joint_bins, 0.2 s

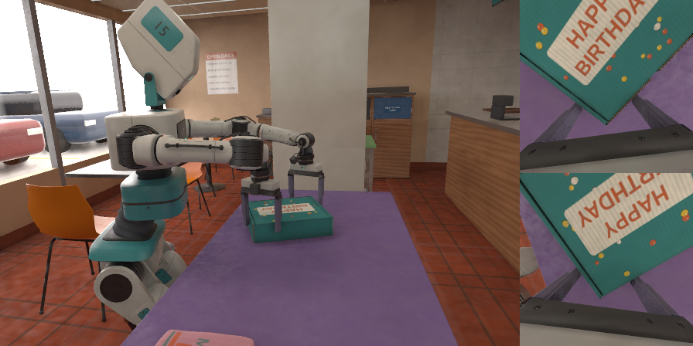R joints 89 20 -100 103 86 -80 30, 399 -41 55, -1 -1 -100, 81 -59 0, 119. L joints 87 20 -98 55 -87 81 -92, 602 183 55, -1 1 -100, -81 59 1, 118. Torso joints 296. Base. Camera 321 -1222 529, 6 97 -23, 100 -8 -4

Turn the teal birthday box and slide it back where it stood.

128 120 130 126 129 125 150 236 128 117 129 106 130 131 102 235 125 128 128 128
